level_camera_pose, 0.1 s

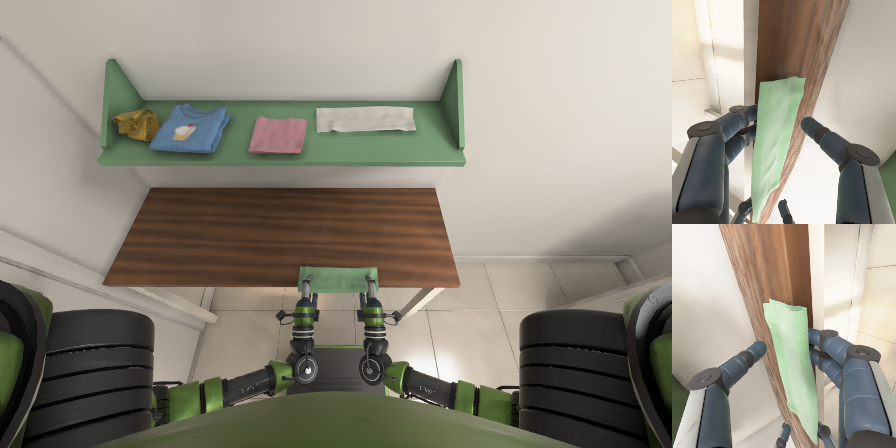R 101 797 257, -5 44 90, -8 89 -44, 37, tips 0 -27 145, 12 26 146, -12 27 147. L -83 798 258, 6 44 90, -7 -89 44, 37, tips 0 27 145, 12 -27 147, -12 -27 146. Base. Camera 1617, 0 85 52, 100 0 0
R525699314495544590492589456037t500500500i500500500m500500500 L479699314506544590493411544037t500500500i500500500m500500500 B500500500

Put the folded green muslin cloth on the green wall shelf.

R527699314495546589492588454037 L477699314506546589493412546036
